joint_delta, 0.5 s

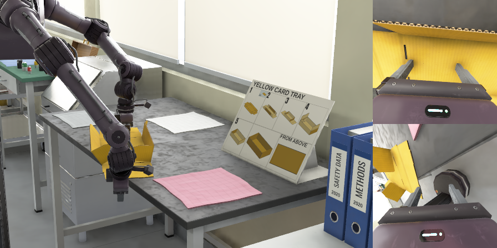R joints 53 58 -111 59 -26 51 -76, 383 -360 795, -1 70 -72, -3 -72 -70, 72. L joints 62 22 -101 79 -63 -21 146, 424 77 815, 0 0 -100, 2 -100 0, 110. Torso joints 859. Base. Camera 342 -2146 1523, 14 95 -28, 99 -14 0

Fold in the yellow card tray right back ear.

R443424513425544509500500 L492494493485512502488501 T499 B500500500
